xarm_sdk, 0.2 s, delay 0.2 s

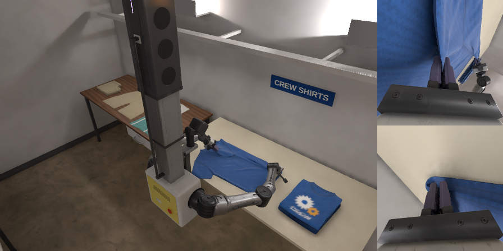R 792 -251 34, 63 6 -78, -77 15 -61, 5. L 675 265 56, 41 -59 -70, 41 -57 72, 4. Base. Camera -676 -964 1529, 54 63 -55, 73 -68 -7
right.set_servo_cartesian([791.9, -251.3, 34.2, -141.6, 8.1, -94.7])
right.set_gripper_position(42)
left.set_servo_cartesian([675.1, 264.7, 55.7, 134.2, 0.2, 35.4])
left.set_gripper_position(32)
base.move(0.0, 0.0, 0.0)

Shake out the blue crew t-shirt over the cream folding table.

right.set_servo_cartesian([783.5, -251.4, 31.2, -142.6, 6.6, -93.8])
right.set_gripper_position(2)
left.set_servo_cartesian([657.0, 263.3, 42.0, 134.6, 0.1, 33.1])
left.set_gripper_position(56)
